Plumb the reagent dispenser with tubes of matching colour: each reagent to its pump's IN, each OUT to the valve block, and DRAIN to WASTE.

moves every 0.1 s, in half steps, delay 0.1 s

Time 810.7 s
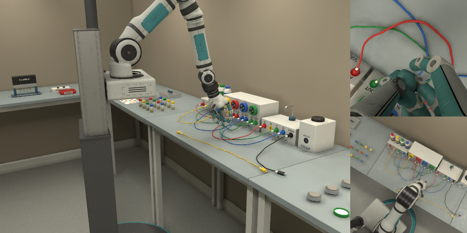C516 R551625662532594510490493599019t500530593i515495646m497492632r508489611l484495646e501469643

R463500501511542519500
R475500501508532514500
R479500501507526512500
R481500500505524513500
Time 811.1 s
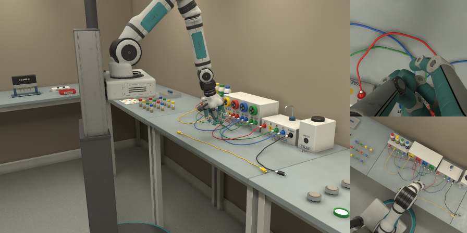C516 R545625663523597509516487598019t500530593i515495646m497492632r508489610l484495646e500468644

R477498500505528513500
R474498499505534516500
R469500500503538517500
R466500502502546520500
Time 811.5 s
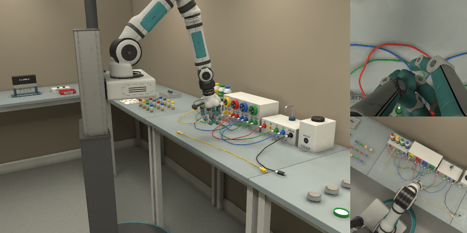C516 R540625663515598509539486591019t500530592i515495646m497492632r508489611l484495646e499468644

R460500503504552523500
R459500501504556526500
R458502500505558527500
R458502500505558527500
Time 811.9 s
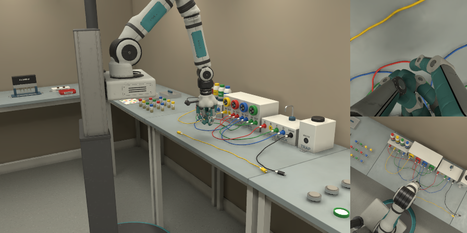C516 R531626664501600508572494569019t500530593i515495646m497492632r508489610l484495646e499468644

R461502500505556527500
R461502500503556528500
R462502499503556528500
R461502497503556528500
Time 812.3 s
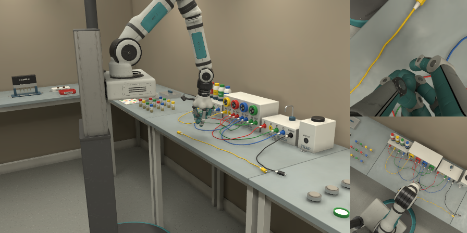C516 R521627665484598514595512528019t500530592i515495646m497492632r508489611l484495646e501469643

R461504497503556528500
R464506498501554530500
R467506499502554531500
R469510500502554531500
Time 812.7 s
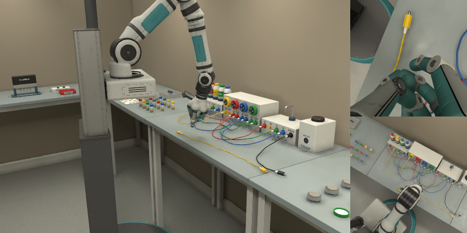C516 R514628665472593523595530494019t500530593i515495646m497492632r508489610l484495646e505472640

R473514502501554532500
R477518504502554534500
R480522505502552534500
R483522503501546530500
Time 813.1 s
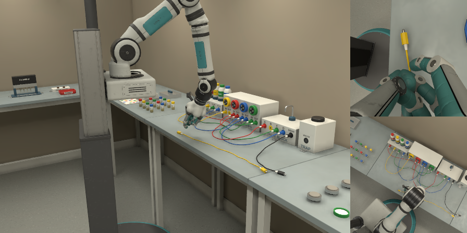C516 R509631667463585538575551459019t500530592i515495646m497492632r508489611l484495646e512479637

R486520504501538525500
R490516503501530521500
R493512504501522513500
R496506500500512507500
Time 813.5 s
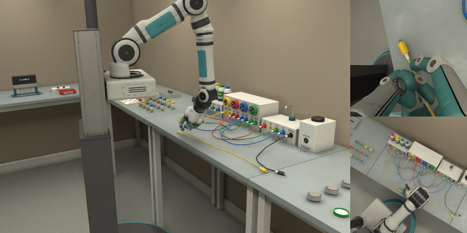C516 R506635668459578548551563442019t500530593i515495646m497492632r508489610l484495646e517486635

hold
hold
hold
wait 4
R491504505t500497506r502497495
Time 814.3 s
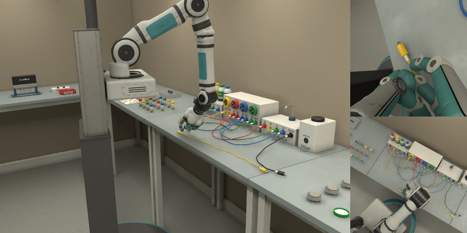C516 R506636668460577549548564440019t500531593i515495646m497492632r508489610l484495646e517486634

R487512513t500497506r502497494
R481518518503498501500
R482522520t500498507r503498495
R487520513500498500500r503498494
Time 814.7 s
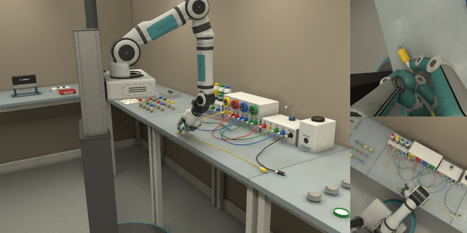C516 R503639672459576550548565441019t500530593i515495646m497492632r507488611l484495646e519490638

R493516504
R497510499r503498494
Rt500498505r503498494
Rr503498494
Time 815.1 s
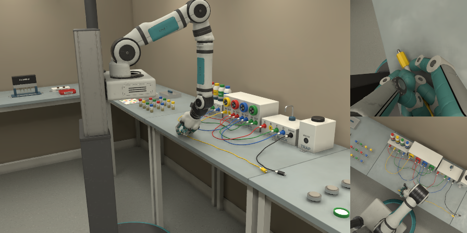C516 R502642673458577549549564441018t500530593i515495646m497492632r507489612l484495646e520493640

hold
Ri497501500l503500500
hold
Rt500498506
Ri497501500l503501500
Rt500498507i497501500l503501500
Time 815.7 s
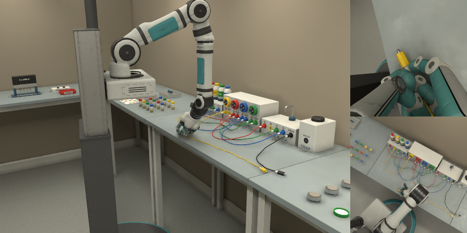C516 R502642673458577549549564441018t500530594i512496646m497492632r507488612l487496647e520492640

hold
Ri497501500l503501500
Rt500498505i497501500l503501500
Rt500497504r503498494
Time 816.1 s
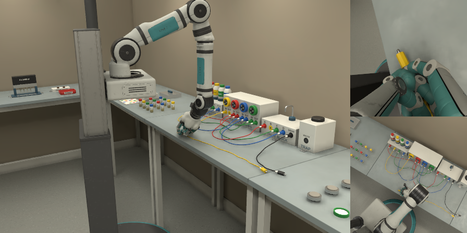C516 R502642673458577549549564441018t500530593i509497647m498492632r507489613l489497647e520492640

R499498498l503501499
Ri497500499l503501499
Rt500498506i496500499
hold
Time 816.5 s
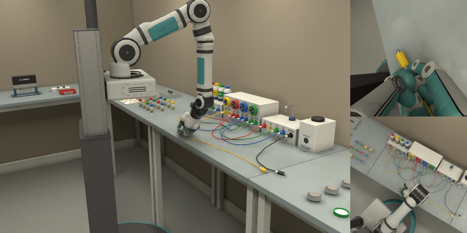C516 R502642673458577549549564441018t500529592i509497647m498492632r507489612l490497647e520492640

Rt500499507l504500499
R500498500t500499507i496500498r503498494
R500496500
R500494500
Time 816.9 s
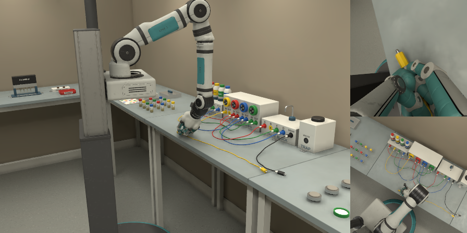C516 R502641673458577549549564441018t500530593i507497647m498492632r507489613l490497648e519492640

R502494499
R502492499t500497504i501500499r503498494l502500498
R503488501i502501500
R503486501t500497505
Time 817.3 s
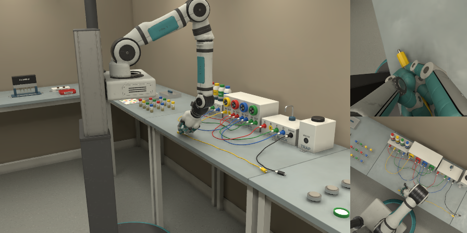C516 R503640673458577549549564441018t500529592i508498646m498492632r507489612l491497647e519491640

R503486501i500500501
R502490499
Rt500499506r503498494
Rt500499507l501500500
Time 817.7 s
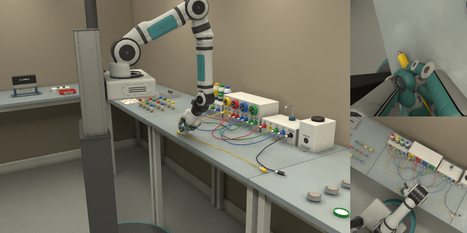C516 R503638674458577549549564441018t500530594i507497647m498492632r507488612l491497647e518489640

hold
Ri503499500l497499500
Rt500497504r503498494l497499500
hold
Ri503499500l497499500
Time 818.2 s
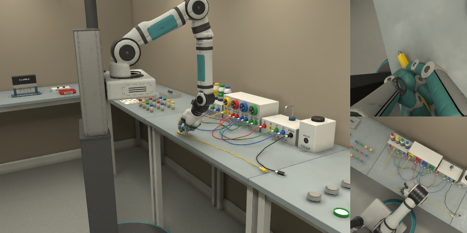C516 R503638674458577549549564441018t500529592i510497647m498492632r507489613l488497647e518489640

Ri503499500l497499500
Ri503499500l497499500
Rt500499506i503499500l497499500
Rt500499506i503499500l497499500
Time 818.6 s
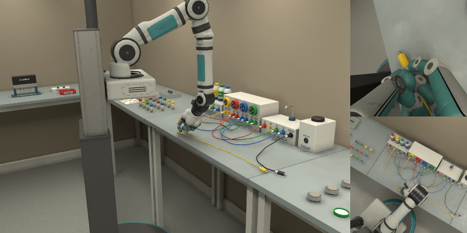C516 R503638674458577549549564441018t500529593i513496647m498492632r507489612l486496647e518489640

Rt500499507i503499500l497499500
Ri503499500l497499500
Ri503499500l497499500
Rt500497504i503499500l497499500
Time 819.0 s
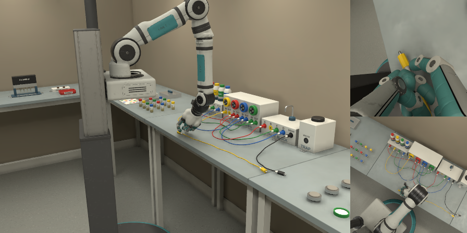C516 R503638674458577549549564441018t500530594i516495647m498492633r507489613l482495647e518489640

Ri503499500r503498494l497499500
R497498499i503499500r503497494l497499500
R490500503500502500500i504499500l498499500
R482504509
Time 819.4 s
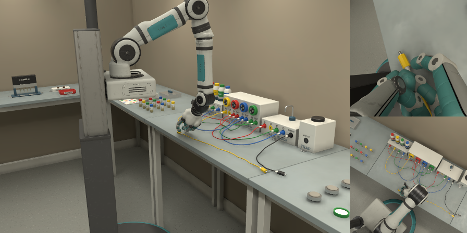C516 R502638674459577549548564441018t500529593i520494646m498492632r507488613l479494647e518489640

R478508511500502500500t500499506
R483512510500502500500t500499507
R490514506t500499507r503498494
R495514503502502499500
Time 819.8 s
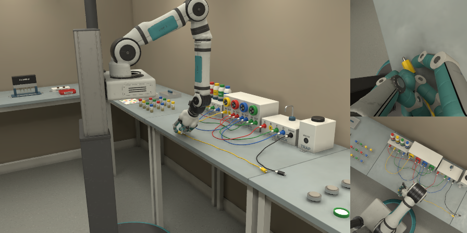C516 R499641676459577550548564440018t500530595i521493647m498492632r507488613l479493647e518491643

R497508499
Rt500498504
hold
hold
Ri497501500l503501500
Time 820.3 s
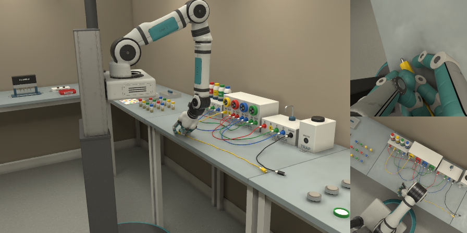C516 R499642677460577550548564440018t500530593i521493647m498492633r507489613l479493647e519493643

hold
Rt500498506i497501500l503501500
Ri497501500l503501500
Rt500498506i497501500l503501500
Ri497501500l503501500
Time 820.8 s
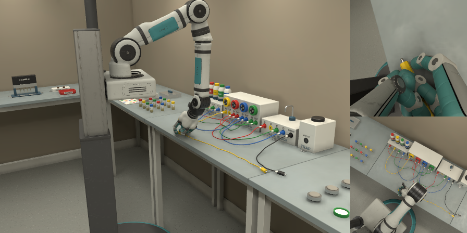C516 R499642677460577550548564440018t500530594i517494647m498492632r507489613l483495647e519493643

Ri497501500l503501500
Rt500498505i497501500l503501500
Rt500498504i497501500l503501500
Ri497501500l503501500
Rt500498505i497501500l503501500
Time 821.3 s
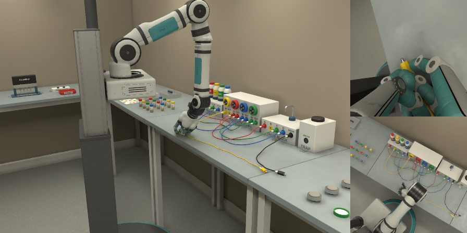C516 R499642677460576550548564440018t500529593i514495647m498492633r507489613l486496647e519493643

Ri497501500l503501500
Rt500498506i497501500l503501500
R499498498
R499496498t500499507i497501500l504500500
R497492499t500499506
R497488499
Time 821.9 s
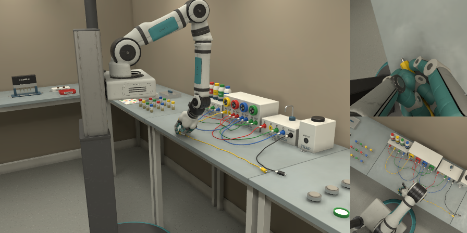C516 R499642677460576550548564440018t500530594i514496649m498492632r507489613l487496649e518492643

R499484498
R499484498
R499488498
hold
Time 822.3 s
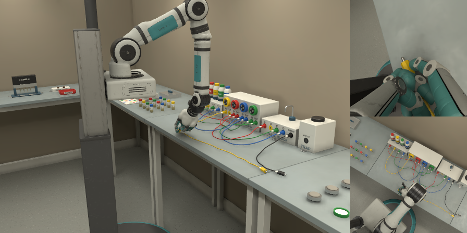C516 R499639677460577550548564440018t500530594i514496649m498493633r507489613l487496650e517489643

hold
hold
R501500497500506500500
R501500497500514500500
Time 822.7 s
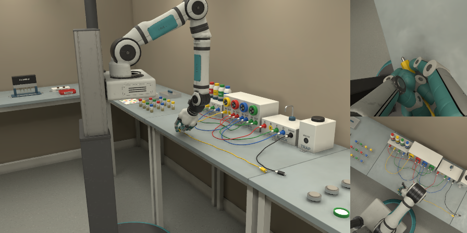C516 R499639677461577551547564439018t500530595i514496649m498492633r507489613l487496650e517489642

R502498499500522500500
R504498500500530500500
R506498499500536500500
R509498499500538500500
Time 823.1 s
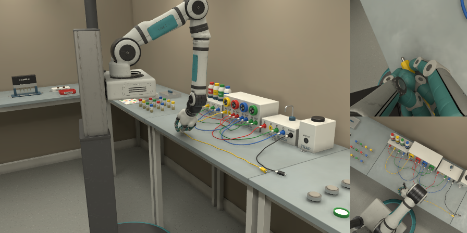C516 R501639677472577558533564431018t500530594i514496649m498493633r507489613l487496650e517489640

R509498499502538499500
R510498501502538499500
R513498502500538500500
R514498503500540500500
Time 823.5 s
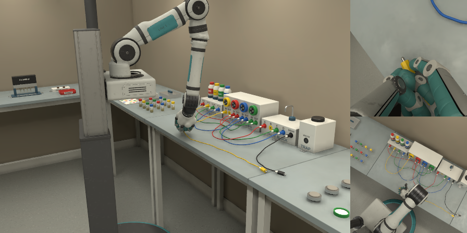C516 R504639678489576564512565425018t500530595i514496650m498493633r507489613l487496650e518489640

R518500503499540498500
R521500504499540498500
R529498506500538500500
R536498506502538499500
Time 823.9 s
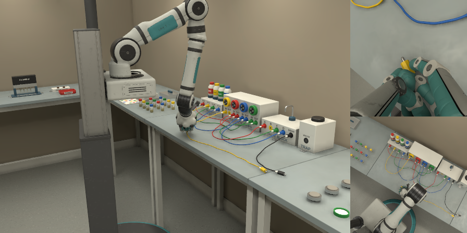C516 R509639679507577564490564424018t500530594i514496650m498493633r507489613l487496650e517490643

R545498508502538499500
R548498511500538500500
R546496519500536500500
R542496524499532498500
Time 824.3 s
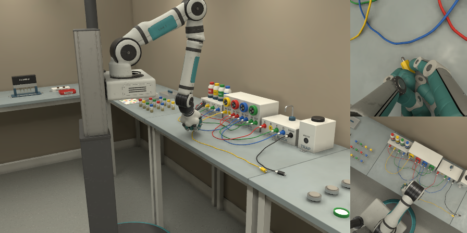C516 R521639683526577559468564430018t500530595i514496650m498493633r507489613l487496649e515490649

R535498528499524498500
R530498531500516500500
R522498529500510500500
R516498523502506499500
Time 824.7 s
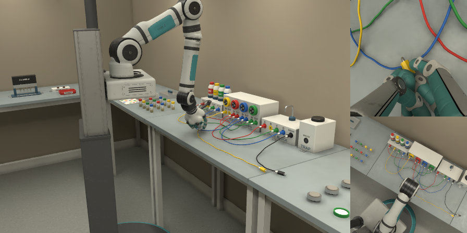C516 R527639688532577555461564434018t500530594i514496650m498493633r507489613l487496649e511489656

R507498512
R502498503
R499498498499500498500
hold
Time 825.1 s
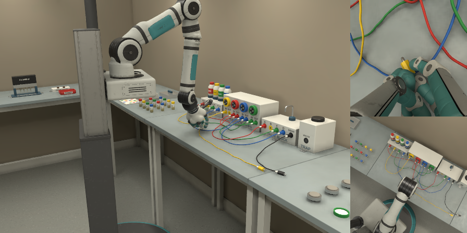C516 R528639690533576555460564435018t500530595i514496650m498493633r507489613l487496649e511489657

R499498498500500500500
R499498498
hold
hold
R502498496500494500500
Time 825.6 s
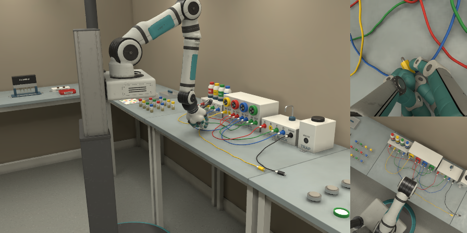C516 R528639690533577555460564435018t500530594i514496650m498493633r507489613l487496649e510489657

R506500494500486500500
R509500492500478500500
R510500489500472500500
R512498488500470500500
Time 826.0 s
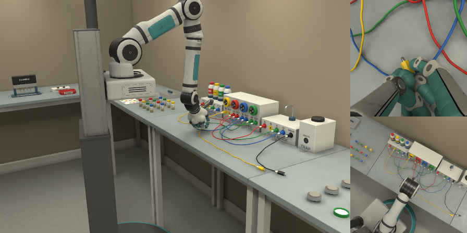C516 R529639690527577558468564430018t500530595i514496650m498493633r507489613l487496649e513489652

R513500490500474500500
R509500492500480500500
R505500492500486500500
hold
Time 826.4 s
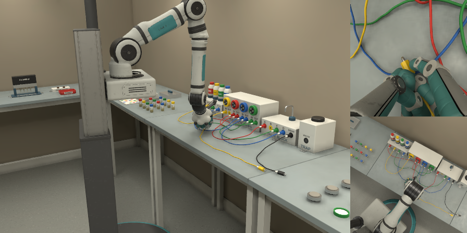C516 R532639688516577562481564426018t500530595i514496650m498493633r507489613l487496649e516490646

hold
hold
R499502498
R499508498
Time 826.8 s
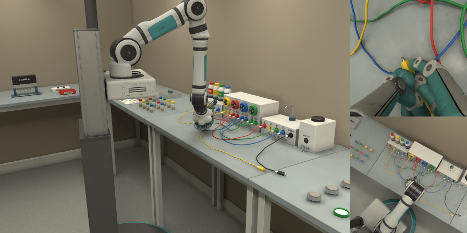C516 R532640688515577562482564425018t500530595i514496650m498493633r507489613l487496649e516490646

hold
hold
hold
hold
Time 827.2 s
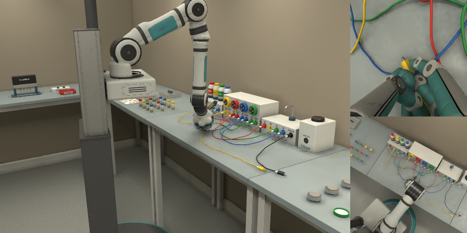C516 R532641688515577562482564425018t500530595i514496650m498493633r507489613l487495650e517491647

Ri503498500m499500500l499500500
Rt500498504i503497500m500499500
Rm500500499
Ri503498500m500500499r503497494
Ri503499500l498499500
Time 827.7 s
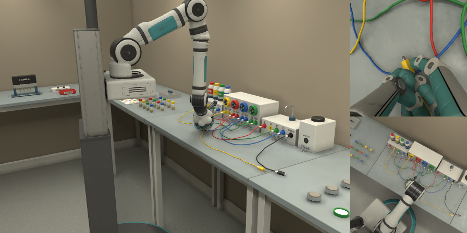C516 R532641688515577562482564425017t500530594i517494649m498493633r507489613l487495650e517491647

Rt500498505i504500500l497499500
Ri503500500
Rt500498506l497499501
Rt500499506i500500499r503498494l497499500
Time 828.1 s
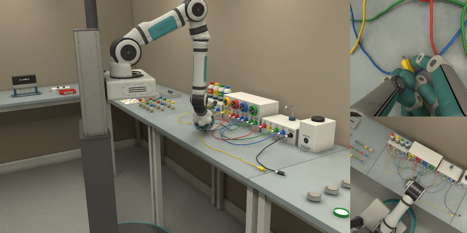C516 R532641688515577562482564425017t500529595i520493649m498493633r507488613l484494650e517491647

Rl497499500
Ri499501499l497499500
Rt500498504i498501499l497499500
Ri498501498
R497500495l499500499
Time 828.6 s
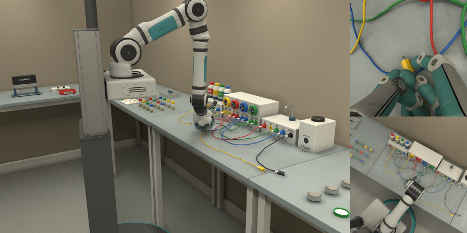C516 R532641688515577562482564425017t500530594i519494648m498494633r507489613l480493650e517491647

R496500489
R494500485l501501499
R494500485t500498505l502501498
R496502489t500498505
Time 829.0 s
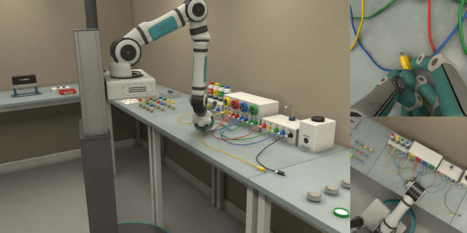C516 R531641686515577562482564425017t500530595i517495646m498494633r507489613l481494648e517491645

R497504490t500498505r503497493l502501498
hold
Rt500498504r503497493
hold
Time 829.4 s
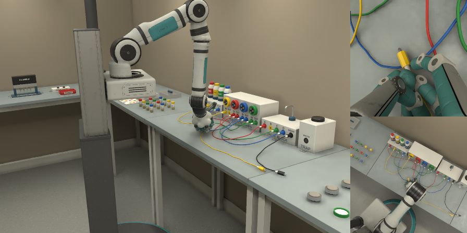C516 R530642685515577562482564425016t500529593i517495646m498494633r507489613l483495646e518492644

hold
Ri496501500l504501500
hold
Rt500499506
Ri496501500l504501500
Rt500499506i496501500l504501500
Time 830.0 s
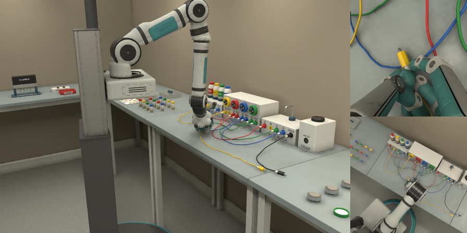C516 R531642685515577562482564425017t500529595i514496647m498493633r507488613l487496647e518492644

hold
Ri496501500l504501500
Rt500498504
Ri497501499l504501499
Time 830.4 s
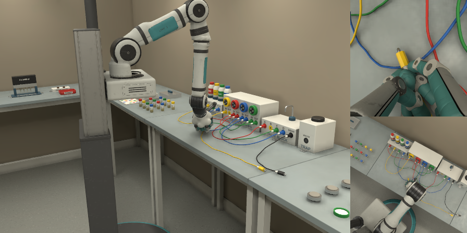C516 R531642685515577562482564425017t500530594i510497647m499493633r507489613l489497647e518492644

Ri497501499l504501499
Ri497501499
hold
Rt500498505i496501499l505501498
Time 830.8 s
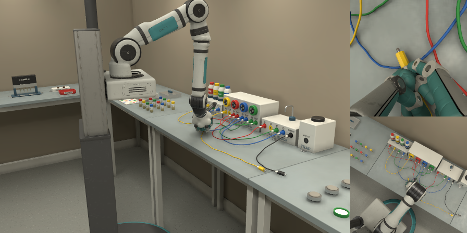C516 R531642685515577562482564425017t500529594i510497648m499493633r507489613l490497648e518492644

Rl506501497
R499496498t500499506i495501499l507501497
R499494498
R499492498
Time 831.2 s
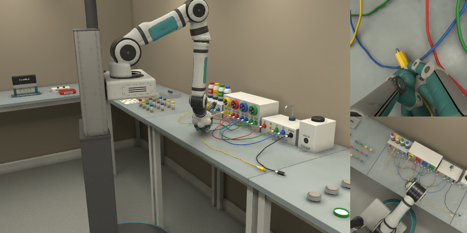C516 R531641685515577562482564425017t500530595i510497649m499493633r507489614l491498648e518491644

R499492498
R499488498
R499480498
R499474498
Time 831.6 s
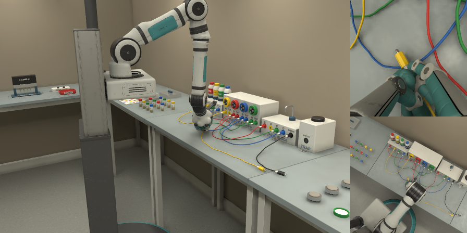C516 R531638685515577562482564425017t500530596i510498649m499493633r507489613l491498648e516489644

R498482497
hold
R499498498
hold
R499496498501500502500
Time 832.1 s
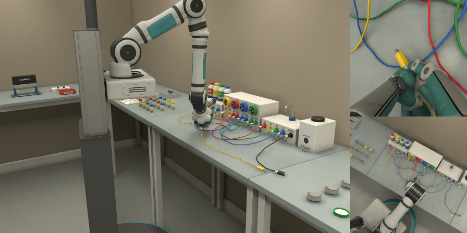C516 R530637685515577562482564425017t500530595i510498649m499493633r507489613l491498648e515487644

R500490500500500507500
R502484503497502511500
R507478512491504517500
R513474522486506523500
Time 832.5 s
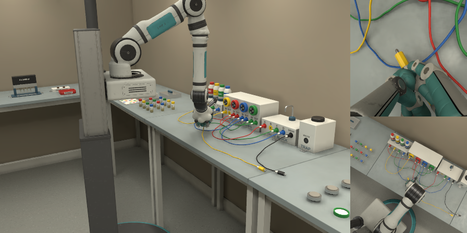C516 R531634686510579560476560424017t500530596i510498649m499493633r507489613l491498648e513483644

R518478534480508521500
R522486541475510517500
R524490544476512510500
R524490544477516504500
